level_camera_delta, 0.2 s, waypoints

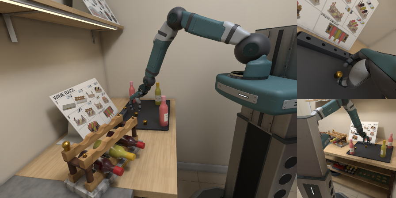R -104 404 935, 0 100 0, -81 1 58, 37, tips 15 20 124, 21 73 126, 4 73 125. Base. Camera 462, -1 34 94, 100 4 0

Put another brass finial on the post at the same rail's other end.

R500528499500499501499t500500500i500501500m500500499 B500500501
